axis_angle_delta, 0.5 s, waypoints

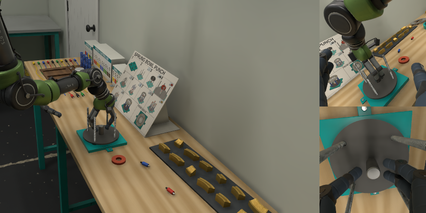R 486 -11 60, -10 0 -99, -99 1 10, 35, tips 0 -27 145, 12 25 147, -12 25 147. L 340 26 197, 84 -53 -6, -49 -72 -49, 126, tips 0 75 145, 12 -74 147, -12 -74 147. Base. Camera 50 -1178 783, 47 76 -44, 87 -49 9

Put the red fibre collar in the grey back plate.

right position: 0.1 0.0 5.8; rotation: -0.09 -0.86 -0.50 0.2; gripper: 6.9; thumb: 0.0 -1.7 0.0; index: 0.0 1.7 0.0; middle: 0.0 1.7 0.0
left position: 3.8 0.1 1.6; rotation: -0.69 0.72 0.00 10.3
base: 0.0 0.0 0.0
